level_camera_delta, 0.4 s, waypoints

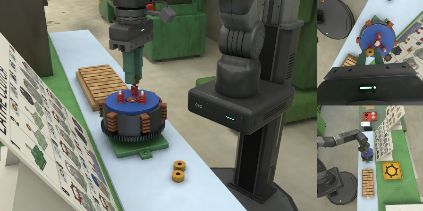R -56 279 734, 0 100 0, -44 0 -90, 23. Base. Camera 429, 0 43 90, 100 0 0

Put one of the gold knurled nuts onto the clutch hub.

R500505500500559500490 B500500500
